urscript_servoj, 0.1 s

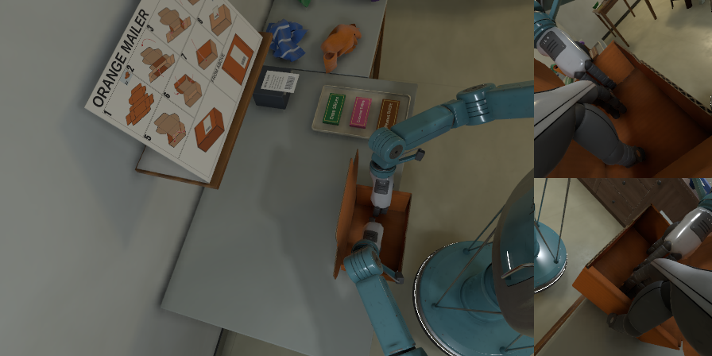R joints 40 24 -45 97 57 -87 -44, 427 -101 809, 1 -22 -97, -2 97 -22, 29, tips 16 28 123, 21 71 125, 4 72 125. L joints 51 28 -66 92 72 -59 -39, 432 35 797, 1 0 -100, -3 100 0, 63, tips 15 -10 124, 21 -88 126, 4 -88 125. Torso joints 304. Base. Camera 437 335 1906, 28 -35 -89, -94 -28 -18
servoj([0.7046, 0.4136, -0.7863, 1.7012, 0.9913, -1.5134, -0.7617]) # right
rq_move(178) # right
set_thumb([0.016, 0.028, 0.123]) # right
set_index([0.021, 0.071, 0.125]) # right
set_middle([0.004, 0.072, 0.125]) # right
servoj([0.8953, 0.4836, -1.1507, 1.6112, 1.2620, -1.0377, -0.6788]) # left
rq_move(88) # left
set_thumb([0.015, -0.010, 0.124]) # left
set_index([0.021, -0.088, 0.126]) # left
set_middle([0.004, -0.088, 0.125]) # left
set_torso([0.304])
set_base([0.000, 0.000, 0.0000])

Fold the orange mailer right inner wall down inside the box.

servoj([0.7042, 0.4248, -0.7789, 1.7059, 1.0000, -1.5177, -0.7671]) # right
rq_move(220) # right
set_thumb([0.015, 0.029, 0.123]) # right
set_index([0.021, 0.066, 0.124]) # right
set_middle([0.004, 0.068, 0.125]) # right
servoj([0.8852, 0.4856, -1.1527, 1.5992, 1.2660, -1.0293, -0.6960]) # left
rq_move(74) # left
set_thumb([0.015, -0.005, 0.124]) # left
set_middle([0.004, -0.089, 0.125]) # left
